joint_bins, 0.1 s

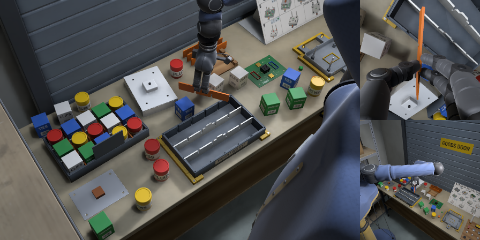R joints 94 70 -115 118 -68 -6 33, 576 -458 158, -1 6 -100, -21 98 6, 0, tips 0 -10 175, 15 10 177, -15 10 178. Torso joints 913. Base. Camera 125 452 1268, 32 -52 -79, -85 -52 0

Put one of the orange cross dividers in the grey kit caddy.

125 125 130 134 128 125 150 0 128 128 128 128 128 128 128 128 128 128 128 128 128
